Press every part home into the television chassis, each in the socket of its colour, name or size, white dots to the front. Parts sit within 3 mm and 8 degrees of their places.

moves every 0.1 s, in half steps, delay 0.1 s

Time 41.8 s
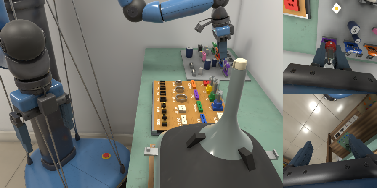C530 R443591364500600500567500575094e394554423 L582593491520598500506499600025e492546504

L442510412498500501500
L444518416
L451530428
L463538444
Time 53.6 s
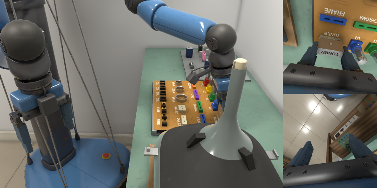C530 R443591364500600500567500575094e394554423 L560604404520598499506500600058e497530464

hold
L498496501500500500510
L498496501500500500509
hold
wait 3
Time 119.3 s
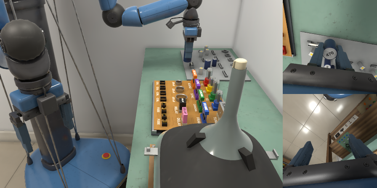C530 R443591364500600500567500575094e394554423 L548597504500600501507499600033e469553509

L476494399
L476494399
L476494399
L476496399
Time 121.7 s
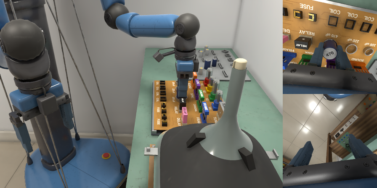C530 R443591364500600500567500575094e394554423 L532605437500600500507500600033e475550492

L495536504500500500500
L495534504
hold
hold
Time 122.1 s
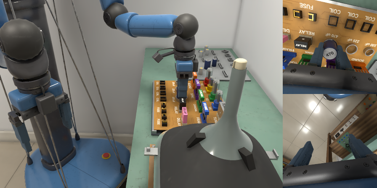C530 R442591364500600500567500575094e394554424 L532605437501600499506501600033e474550492

L497520503
L499508503
L498502501
L498496501
hold
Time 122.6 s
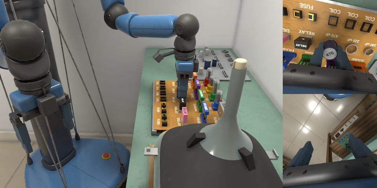C530 R443591364500600500567500575094e394554423 L532605437501600500506500600033e474551493

hold
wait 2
L498496501501500502511
hold
hold
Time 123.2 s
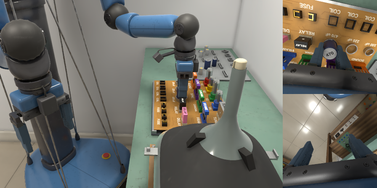C530 R443591364500600500567500575094e394554423 L532605437501600500506500600033e474550493

hold
L500496500500500500500
hold
L500494500
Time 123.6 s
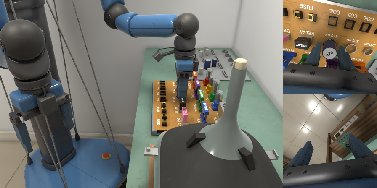C530 R443591364500600500567500575094e394554423 L532605437500600500506500600044e474550493

L500482500
L502468504
L505456511
L515458528500500500494
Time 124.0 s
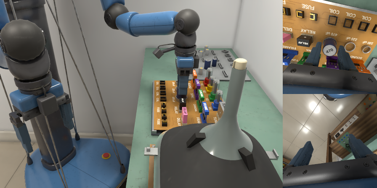C530 R443591364500600500567500575094e394554423 L532601437500600500506500600044e475550493

L529470555
L541482576
L549490588
L551496593
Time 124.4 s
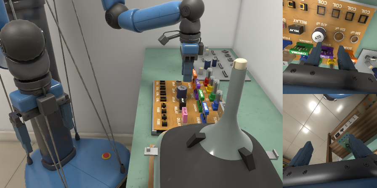C530 R443591364500600501567500575094e394554423 L538594448500600499507501600038e475551496

L552500595
L552502595
L553502592
L553504592
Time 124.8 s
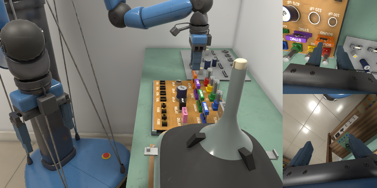C530 R443591364500600500567500575094e394554423 L550593469500600499507501600038e478551501

L551506593
L551508593
L551512593
L551516587
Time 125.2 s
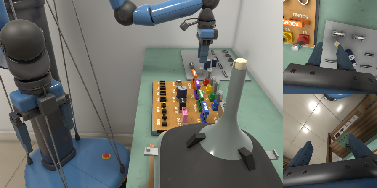C530 R443591364500600500567500575094e394554423 L561595489500600499507501600038e484549505

L544520577
L533522557
L519524533
L508518514
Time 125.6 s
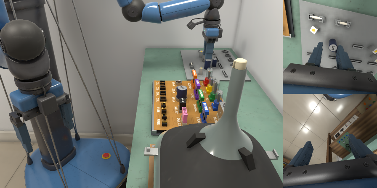C530 R443591364500600500567500575094e394554423 L570598505500600499506501600038e491547509

hold
L500500500
hold
hold
L502512499
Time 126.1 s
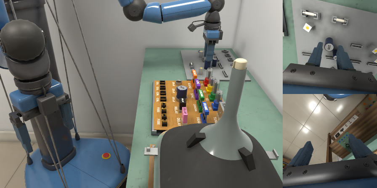C530 R443591364500600500567500575094e394554423 L572601508500600500507500600038e492547509

L501526497
L501532497
L500530500
L500518500
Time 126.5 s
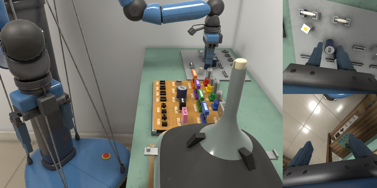C530 R443591364500600500567500575094e394554423 L572606507500600500507500600038e492547509

hold
hold
L500498500501500502462
hold
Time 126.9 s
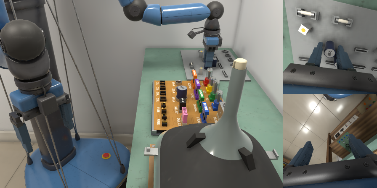C530 R443591364500600500567500575094e394554423 L572609507500600500506500600038e492547509

L500500500
hold
hold
hold
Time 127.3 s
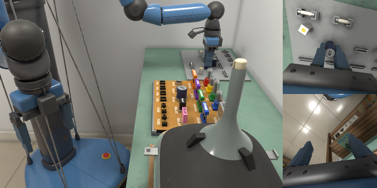C530 R443591364500600500567500575094e394554423 L572609507500600500507500600025e492546509

L500498500
L500488500
L496474495
L484458479
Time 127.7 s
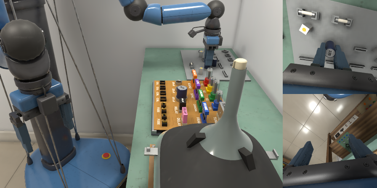C530 R443591364500600500567500575094e394554423 L572608507500600500507500600024e492546509

L471448461
L457450440
L449458427500500500500
L444466420
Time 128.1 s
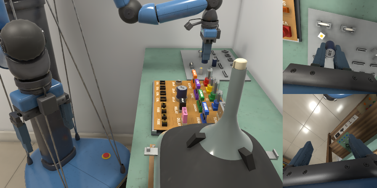C530 R443591364500600500567500575094e394554423 L566598499500600500506500600024e487548507

L440472417
L439478416
L439482416
L439486416
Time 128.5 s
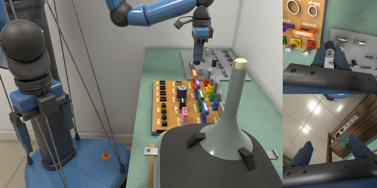C530 R443591364500600500567500575094e394554423 L553591481500600501507499600024e479551503

L441494415
L442508417
L444520420
L456538439
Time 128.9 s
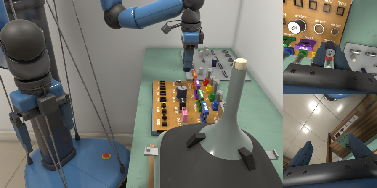C530 R443591364500600500567500575094e394554423 L538591460500600501507499600024e473552501

L473552460
L486548480
L495534494
L500518500
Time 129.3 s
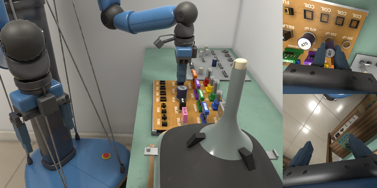C530 R443591364500600500567500575094e394554423 L533600453500600501506499600024e470552500

hold
hold
hold
L499502498
L499506498
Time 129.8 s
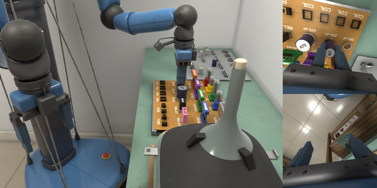C530 R443591364500600500567500575094e394554423 L533602453500600500506500600024e470552500

L497510499
L498512501
L498518501
L498528501
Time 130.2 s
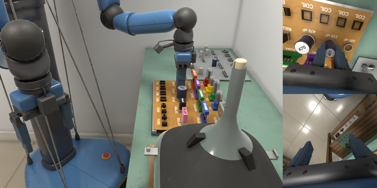C530 R443591364500600500567500575094e394554423 L533604452500600500507500600024e469552500

L496534502
L496538502500500500500
L497534503
hold
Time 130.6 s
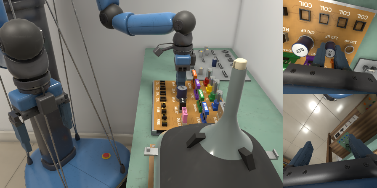C530 R442591364500600500567499575094e394554424 L533606453501600500506500600024e469552500

hold
hold
L496520502
L498508501
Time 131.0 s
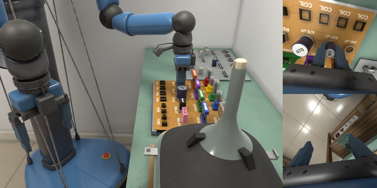C530 R442591364500600500567499575094e394554424 L533606453501600500506500600024e469552500

L498502501
L498496501
hold
hold
L498494501500500500511
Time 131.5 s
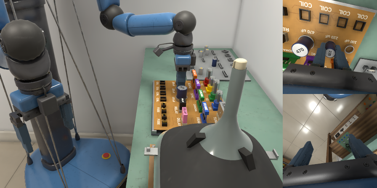C530 R443591364500600500567500575094e394554423 L533606453501600500506500600024e469553501

hold
hold
hold
L500498500
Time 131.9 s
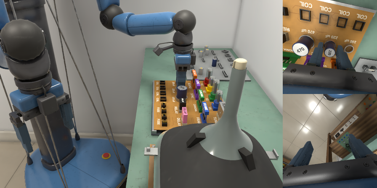C530 R443591364500600500567500575094e394554423 L533606453501600500506500600035e469552501

L500490500
L500478500
L504466505
L511458515
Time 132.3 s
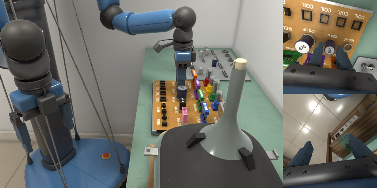C530 R443591364500600500567500575094e394554423 L533602453501600500506500600035e469552501

L527464536
L546476556501500502495
L557486571
L563494579
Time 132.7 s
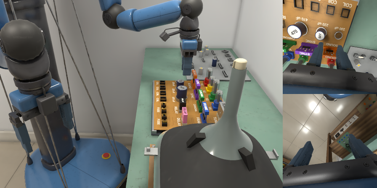C530 R443591364500600500567500575094e394554423 L540595462500600500506500600035e472552501

L564498583
L564498583
L564502581
L564504581
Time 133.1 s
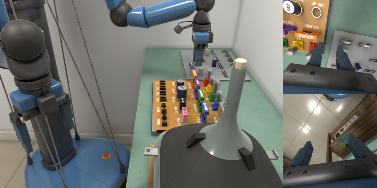C530 R443591364500600500567500575094e394554423 L555595480500600500506500600035e478551503

L564506581
L564506583
L564510583
L563514579
